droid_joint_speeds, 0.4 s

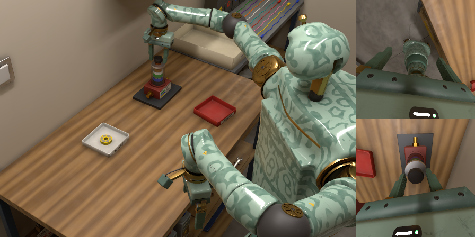R joints 48 92 -41 68 -124 111 -118, 341 -694 183, 1 0 -100, 86 -51 1, 48. L joints 123 30 -106 115 138 -94 108, 399 101 237, 0 0 -100, 0 -100 0, 110. Torso joints 337. Base. Camera 628 762 1118, -20 -74 -64, -97 22 4

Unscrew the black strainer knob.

[0.00, -0.02, 0.03, -0.02, -0.05, 0.05, 1.94, 0.56, 0.00, 0.00, 0.00, 0.00, 0.00, 0.00, 0.00, 0.00, 0.000, 0.000, 0.000, 0.000]
